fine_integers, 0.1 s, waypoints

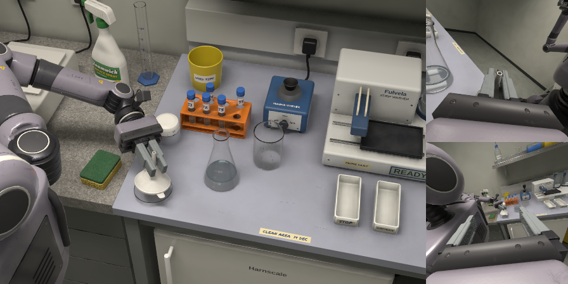R 295 -68 355, -17 98 -10, 98 16 -9, 94. L 227 407 98, 66 -72 -20, -71 -69 16, 16. Camera 580 -441 1102, -18 68 -71, 97 24 -2
29542,-6763,35477,-12020,-13021,-9718,9400,22704,40714,9763,19429,-6730,14745,1642

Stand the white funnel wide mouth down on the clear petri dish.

29533,-6776,35478,-12019,-13019,-9720,9400,21928,40521,8963,19446,-8711,14946,1485
